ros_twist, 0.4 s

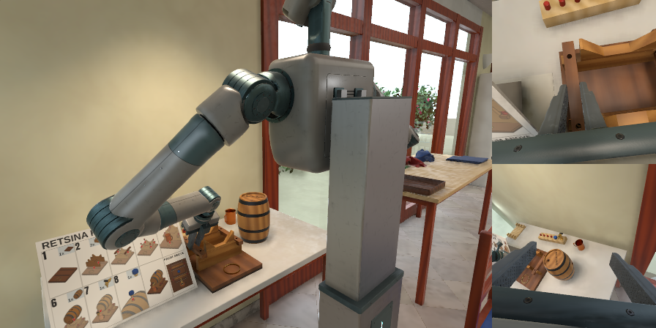R 411 -434 589, 60 54 -59, 36 -84 -40, 128. L 449 227 101, 51 0 -86, 0 -100 0, 21. Base. Camera -463 671 636, 77 -60 -21, -62 -78 -3

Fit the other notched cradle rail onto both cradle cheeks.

right_twist: {linear: {x: 0.000, y: 0.000, z: 0.000}, angular: {x: 0.00, y: 0.00, z: 0.00}}
right_gripper: {position: 0.128}
left_twist: {linear: {x: -0.001, y: -0.002, z: 0.006}, angular: {x: 0.00, y: 0.00, z: 0.00}}
left_gripper: {position: 0.000}
cmd_vel: {linear: {x: 0.000, y: 0.000}, angular: {z: 0.000}}
